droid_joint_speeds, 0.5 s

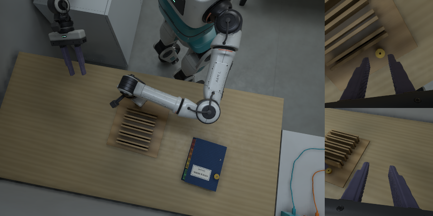R joints 113 25 -128 86 -28 20 -36, 606 12 225, 34 69 -64, 84 -53 -13, 41. L joints 69 45 -73 102 -104 94 72, 459 217 82, 0 0 -100, 31 -95 0, 38. Torso joints 379. Base. Camera 476 479 1106, -10 -16 -98, -84 54 0

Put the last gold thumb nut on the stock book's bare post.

[0.00, 0.00, 0.00, 0.00, 0.00, 0.00, 0.00, 0.68, -0.08, -0.03, -0.05, -0.05, -0.09, -0.09, 0.01, 0.70, 0.000, 0.000, 0.000, 0.000]
